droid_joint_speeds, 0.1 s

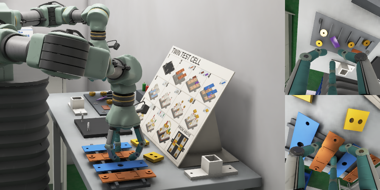R joints 110 72 -125 124 -120 86 -64, 372 -368 23, 1 0 -100, 0 -100 0, 44, tips 0 -40 146, 22 15 144, -18 15 145. L joints 89 49 -84 115 -127 116 -13, 449 235 101, 0 0 -100, 77 -63 0, 34, tips 0 25 147, 22 -13 147, -22 -13 147. Torso joints 339. Base. Camera 10 -1537 535, 32 91 -27, 95 -32 4

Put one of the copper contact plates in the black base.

[0.18, 0.03, 0.06, 0.03, 0.08, 0.22, -0.12, 0.80, 0.000, 0.000, 0.000, 0.000, 0.000, 0.000, 0.000, 0.000, 0.000, 0.00, 0.00, 0.00, 0.00, 0.00, 0.00, 0.00, 0.76, 0.000, 0.000, 0.000, 0.000, 0.000, 0.000, 0.000, 0.000, 0.000, 0.000, 0.000, 0.000, 0.00]
